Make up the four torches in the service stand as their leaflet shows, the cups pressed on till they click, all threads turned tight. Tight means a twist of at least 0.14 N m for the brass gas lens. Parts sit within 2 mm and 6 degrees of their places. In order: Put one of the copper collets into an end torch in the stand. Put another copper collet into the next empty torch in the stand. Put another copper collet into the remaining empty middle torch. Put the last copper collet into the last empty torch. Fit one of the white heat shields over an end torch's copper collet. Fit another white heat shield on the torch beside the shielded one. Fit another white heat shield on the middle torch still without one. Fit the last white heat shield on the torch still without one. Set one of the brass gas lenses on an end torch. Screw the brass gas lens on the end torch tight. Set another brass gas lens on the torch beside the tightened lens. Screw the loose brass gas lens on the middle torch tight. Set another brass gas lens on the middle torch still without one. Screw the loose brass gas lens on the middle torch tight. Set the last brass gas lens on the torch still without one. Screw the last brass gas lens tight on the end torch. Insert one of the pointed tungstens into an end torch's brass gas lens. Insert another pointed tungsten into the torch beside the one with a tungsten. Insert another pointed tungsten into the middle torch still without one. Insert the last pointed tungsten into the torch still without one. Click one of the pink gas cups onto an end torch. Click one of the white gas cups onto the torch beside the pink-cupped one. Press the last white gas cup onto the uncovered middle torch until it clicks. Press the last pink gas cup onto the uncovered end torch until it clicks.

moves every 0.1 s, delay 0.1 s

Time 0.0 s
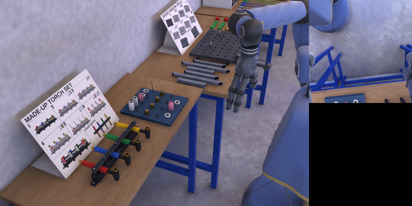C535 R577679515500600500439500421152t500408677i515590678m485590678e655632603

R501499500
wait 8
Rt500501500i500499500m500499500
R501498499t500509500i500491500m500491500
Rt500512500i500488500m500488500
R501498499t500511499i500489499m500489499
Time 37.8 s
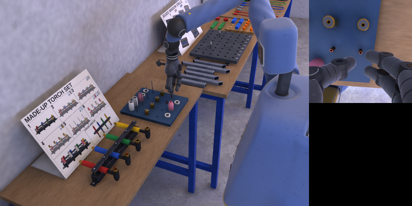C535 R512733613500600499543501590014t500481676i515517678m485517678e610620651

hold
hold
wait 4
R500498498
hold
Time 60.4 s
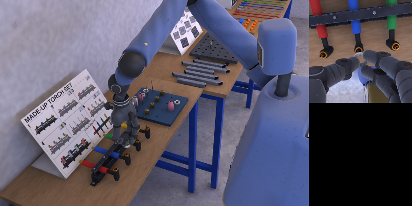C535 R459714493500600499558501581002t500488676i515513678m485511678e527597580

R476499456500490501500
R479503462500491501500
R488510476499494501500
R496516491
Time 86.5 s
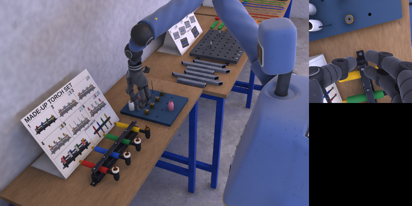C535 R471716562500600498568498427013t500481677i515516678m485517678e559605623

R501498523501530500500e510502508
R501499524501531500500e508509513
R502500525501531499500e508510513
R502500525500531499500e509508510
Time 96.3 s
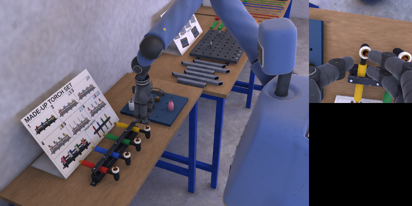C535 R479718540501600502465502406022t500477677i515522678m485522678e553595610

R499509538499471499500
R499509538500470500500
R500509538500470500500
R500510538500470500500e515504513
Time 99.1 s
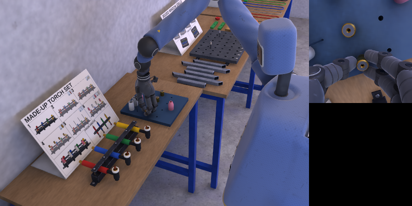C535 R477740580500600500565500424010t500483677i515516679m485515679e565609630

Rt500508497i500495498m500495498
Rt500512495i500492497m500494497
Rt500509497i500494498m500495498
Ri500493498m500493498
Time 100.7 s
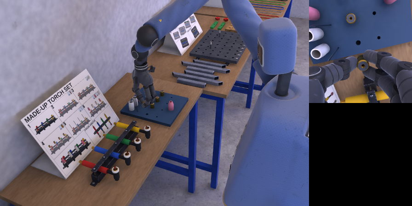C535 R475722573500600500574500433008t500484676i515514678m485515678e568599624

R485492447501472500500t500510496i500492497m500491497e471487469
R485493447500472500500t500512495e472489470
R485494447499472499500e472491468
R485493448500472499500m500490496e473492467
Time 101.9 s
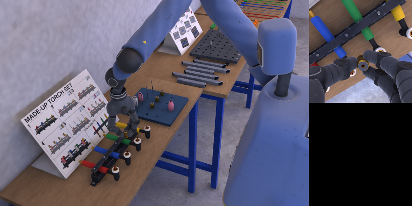C535 R457714507501600503587497549007t500484676i515514678m485515678e537584574

R485493447500472499500
R485495448500473499500
R486498451499475499500
R488502457499477500500
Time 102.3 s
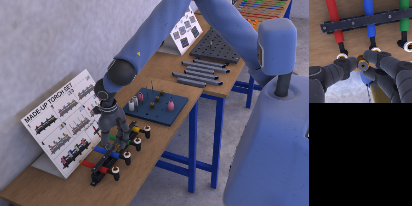C535 R451712485502600504560496580007t500484676i515514678m485515678e531582553

R493510474499486500500
R498515490499495500500e491507492
R501514499499499501500e494506501
R501509501
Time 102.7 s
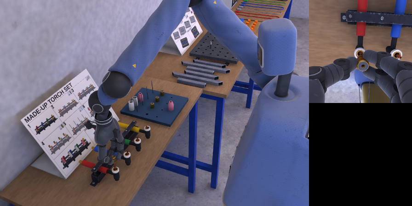C535 R449717475502600503545496589007t500484676i515514678m485515678e526584542

R502504500
R501501499
hold
hold
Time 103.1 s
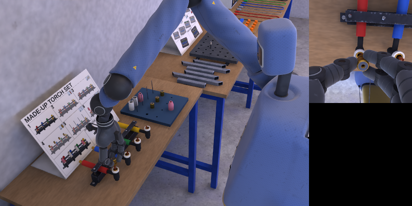C535 R449719475501600503545497589007t500484676i515514678m485515678e525585542

hold
hold
R501499500
hold
R501499500
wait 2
R501502500
R501505500
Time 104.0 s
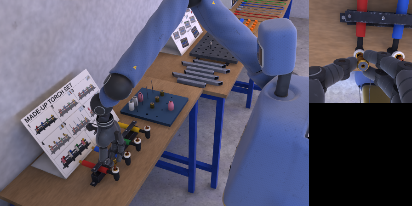C535 R449719475501600503545497589007t500484676i515514678m485515678e525585543

R501506499
R500505498
R501504497
R502504496
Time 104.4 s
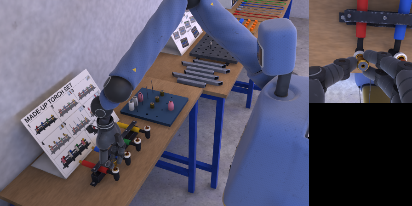C535 R449722475501600503545497589007t500484676i515514678m485515678e524586543

R502504497
R501504498
R501504499
R501503499
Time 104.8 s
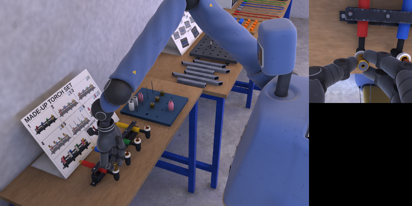C535 R449724474501600503545497589007t500484676i515514678m485514678e523587542

hold
R501501500
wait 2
R501501500501511500500t500513494m500490496
R500501500501524500500m500489496
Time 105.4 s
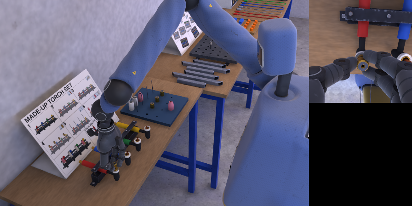C535 R449724474501600503546497589007t500484677i515513678m485514678e523588542

R500501501500538500500
R500501502500548500500
R500501502500553500500e486521521
R501501502500554500500
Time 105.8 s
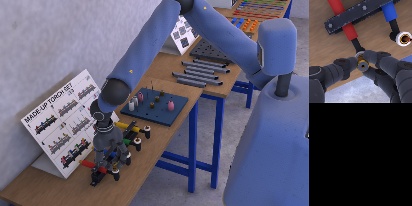C535 R449724475503600502588497548007t500485676i515513678m485514678e518593549

R501501502501553500500
R502501502501552500500
R502501502500551500500e490522520
R502501502500551500500
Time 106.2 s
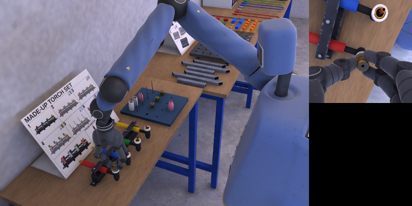C535 R449724475503600499596497473007t500485676i515513678m485514678e513602558

R503501501500551500500
R503501501500550500500e491521517
R503501501501549500500
R504501500501549500500
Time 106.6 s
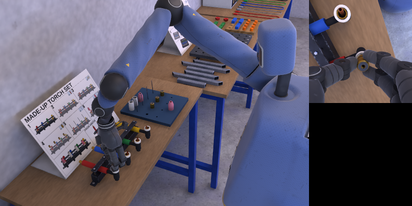C535 R449724476502600497553496416007t500485676i515513678m485515678e510610566

R503501500500549500500e492520513
R503501500500549500500
R504501499500550499500e493517508
R503501499500549499500e494515506
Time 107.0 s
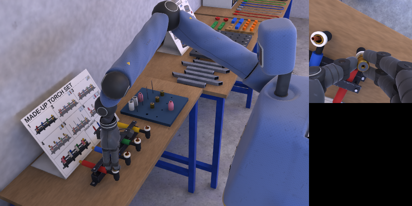C535 R450724476499600496484496401007t500485676i515513678m485515678e507618571

R503501499500549500500
R503501498501549500500
R503501498501549500500e493513500
R502501498500547500500e500496495
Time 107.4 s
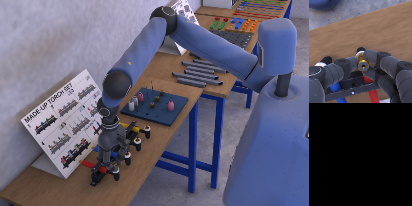C535 R450724476497600497423496436007t500485676i515513678m485515678e504624573

R502501498500545500500e501493494
R502501498500537500500
R501501499500521500500
hold
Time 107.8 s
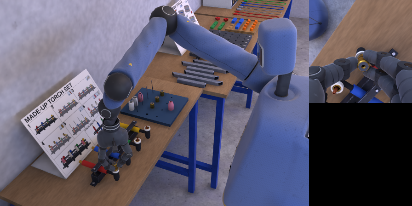C535 R451724475496600499401496485007t500485676i515514678m485515678e504623571

hold
R501501500500501499500t500510496i500492497m500490496e502496498
R501501500500500499500t500504499i500497499m500496499e505488495
R501501500501487500500t500499500i500501500m500501500e508482495
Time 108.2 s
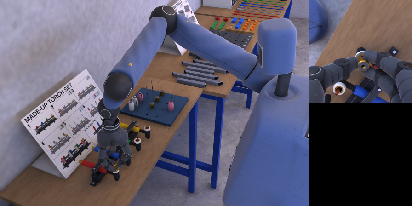C535 R451724475497600499400497492007t500485676i515514678m485515678e504622571

R501501501501472500500t500498500i500502500m500502500
R501500501500460499500t500497500i500503500m500503500e507488499
R500500501500453499500t500496500i500503500m500504500
R500499501500451499500t500492500i500508500m500508500e508485495
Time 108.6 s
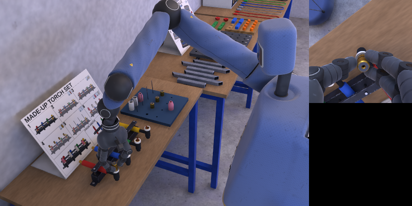C535 R451725476498600498414497450013t500482676i515517678m485517678e508615569

R499498501501450500500t500494500i500508500m500508500
R499498500501452500500i500505500m500505500
R499498500500455500500t500498500m500501500e506486490
R499499500500457499500e504490492
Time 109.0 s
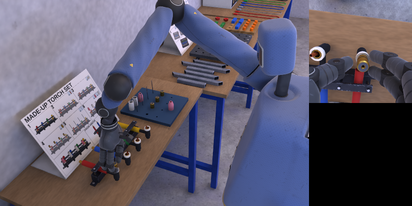C535 R450725476499600498468498405027t500475676i515524678m485525678e511609566

R499498499501455500500
R499499499501452500500
R499498498501450501500
R499498498500449501500
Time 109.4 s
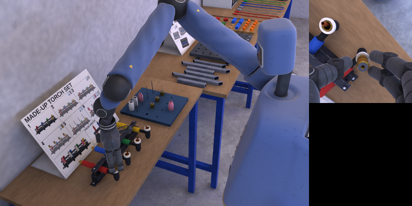C535 R449724476501600499536499407027t500474676i515524678m485524678e514603561

R499498498500448500500e509483484
R499499499501448500500
R499498497501448501500
R500499497500448501500e511483483
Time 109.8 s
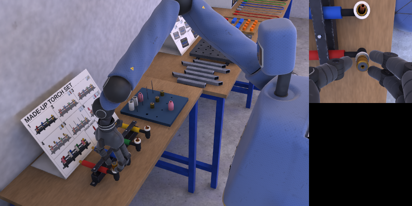C535 R449724476501600500590500457027t500474676i515524678m485524678e518595554

R500499498499447500500
R501498498500447500500
R501499498500448500500e512484480
R502499498500447500500
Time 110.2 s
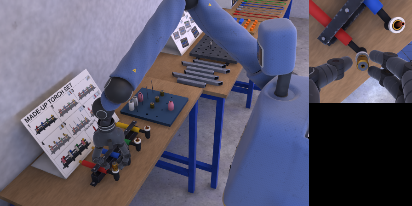C535 R449724475500600501594500533027t500474676i515524678m485524678e523588546

R502498498500446500500
R502498498499445500500e512486479
R502499499499447500500
R502499499500452500500e505494490
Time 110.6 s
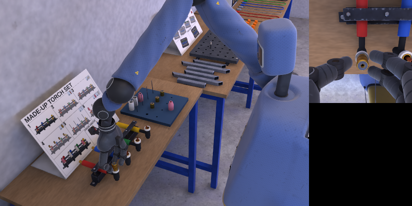C535 R449724474500600500541500591027t500474676i515524678m485524678e529581536

R502499499500457500500e498502503
R501499500500458500500
R502499501500458500500e499501503
R503499499500458500500t500504500i500495500m500495500
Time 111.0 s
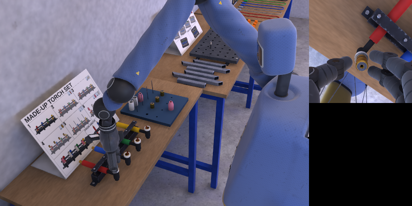C535 R450724475500600500477500597027t500474676i515524678m485524678e531579533

R502499500500458500500e499502503
R502499500500458500500t500504500i500495500m500495500e499501502
R502499500500459500500t500504500i500494500m500495500e497503506
R501499500500461500500t500504500i500495500m500495500
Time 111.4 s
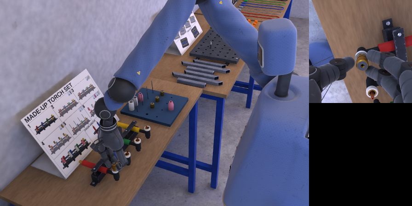C535 R450724475500600500425500566018t500479676i515519678m485519678e531579534

R501499500500471500500t500504501i500494500m500495500
Rt500504501i500494500m500495500
Rt500501500i500499500m500499500
R501500500500503500500t500504498i500496498m500495498
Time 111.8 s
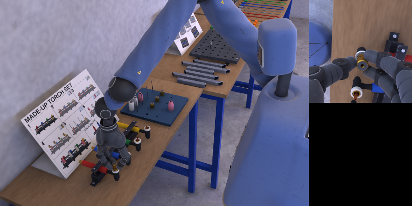C535 R450724475500600500407500537010t500482677i515515679m485515679e532578532

R501500500500506500500t500509495i500492496m500492496
R501499499500510500500t500513494i500489495m500489495
R501499499500522500500i500490496
R500498499500538500500t500512495
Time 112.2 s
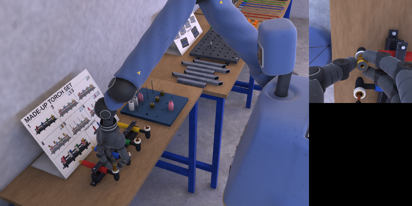C535 R450724475500600500412500548007t500484676i515513678m485514678e531578533

R500498499500549500500
R500499499500553500500m500490496
R500499499500553500500
R500498499500553500500
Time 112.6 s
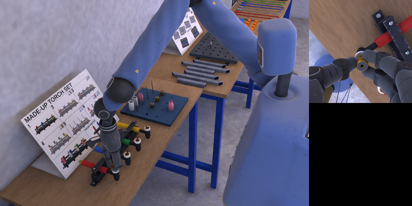C535 R450724474500600500466500594007t500484676i515513678m485514677e526584542

R499498499500553500500
R499499499500553500500
R500499500501553500500e487518514
R500499500501554500500
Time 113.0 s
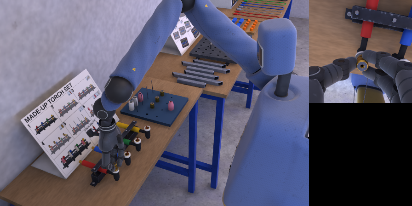C535 R449724475500600499542501591007t500484676i515512678m485514677e520592551

R500499500500553500500
R500499501500552500500e488519515
R500499501500551500500
R500499500501548500500
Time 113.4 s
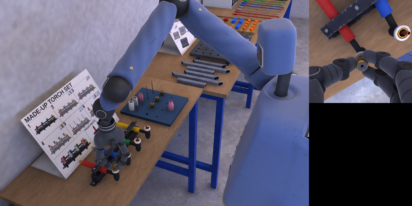C535 R449724475500600500594500535007t500484676i515512677m485514678e515600557

R501499501500545500500
R501499501500544500500e496509506
R501499501500547500500
R502499501501550500500e493512506
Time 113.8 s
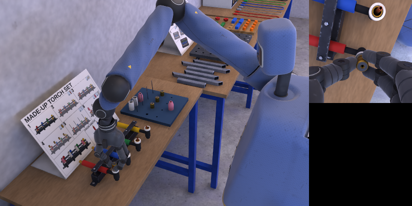C535 R449724475500600500595500468007t500484676i515512678m485514678e512606562

R502499501500551500500
R502499501501550500500
R502499501500550500500e492518508
R502499500500551500500
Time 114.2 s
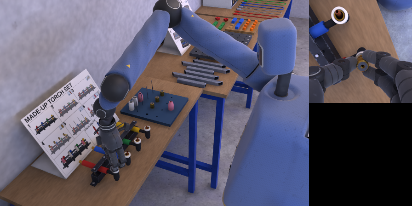C535 R449724476500600500548500412007t500484676i515512678m485514678e508612565

R502499500500551500500
R502499500501549500500e493515505
R502499500501548500500
R502499499501546500500
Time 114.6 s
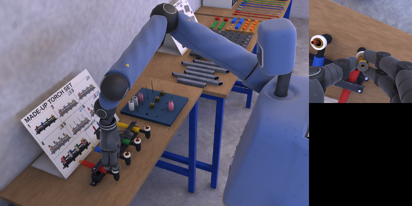C535 R450724476500600500476500403007t500484676i515513678m485514678e505619569

R502499499500545500500e497505501
R502499499500545500500e503493498
R502499499500545500500
R502499499501544500500e496509502
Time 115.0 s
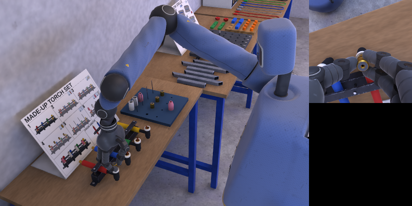C535 R450724476500600500421500439007t500484676i515513678m485514678e504621569

R501499499500544500500
R501499499500544500500e497506501
R501499500500530500500e501498499
R501499500501512500500
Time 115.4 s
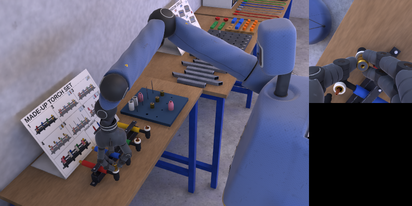C535 R450725475500600499400500498007t500484676i515513678m485514678e503625570

hold
R501499500500500500500
hold
Rt500510496i500493498m500490497
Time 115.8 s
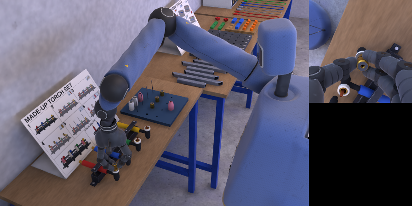C535 R450725475500600500400500503007t500484676i515513678m485514678e503624569

R501499500500500500500t500504499i500497499m500496499e501496499
R501499500500501500500t500499500i500501500m500501500e504490497
R501499501500489500500t500498500i500502500m500502500e508481494
R501499501500473500500t500497500i500503500m500503500
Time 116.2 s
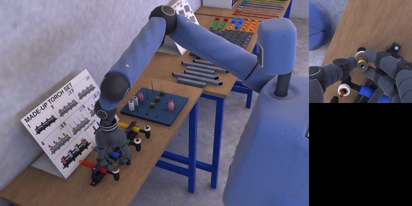C535 R450724475500600500400500504009t500483676i515513678m485515678e504621569

R501499501500461500500t500496500i500504500m500504500e508484495
R500499501500453500500t500493500i500509500m500508500
R501499501500449500500t500495500i500509500
R500499500500449500500e508484493
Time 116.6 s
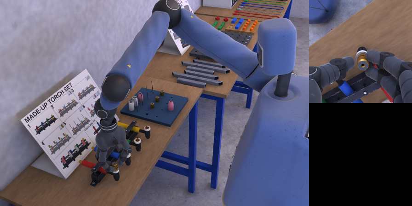C535 R450724476500600500416500446021t500477676i515521678m485521678e508614566

R499499500500451500500t500499500i500502500
R499498499500454500500t500499500e508484491
R499499500500456500500i500499500
R499498500500455500500e504493496
